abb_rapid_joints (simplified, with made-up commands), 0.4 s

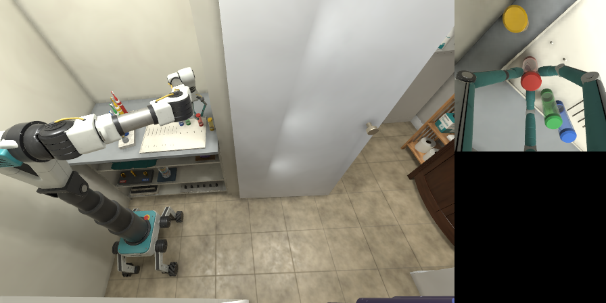R joints 75 67 -92 86 84 -74 -89, 553 -522 93, 0 -1 -100, -34 94 0, 26, tips 0 -18 198, 17 10 199, -17 10 199. Torso joints 486. Base. Camera -407 -776 998, 59 7 -81, -2 -100 -9
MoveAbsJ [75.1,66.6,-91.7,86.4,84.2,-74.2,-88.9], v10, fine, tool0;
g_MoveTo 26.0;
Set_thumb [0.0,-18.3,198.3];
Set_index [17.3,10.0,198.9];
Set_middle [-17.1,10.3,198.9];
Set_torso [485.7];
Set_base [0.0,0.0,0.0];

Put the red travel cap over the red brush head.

MoveAbsJ [78.6,67.5,-89.6,89.9,85.0,-80.0,-86.3], v100, fine, tool0;
g_MoveTo 11.6;
Set_thumb [0.0,-6.2,194.9];
Set_index [0.6,0.5,193.1];
Set_middle [-0.4,0.5,193.1];
Set_base [-0.1,0.0,0.0];
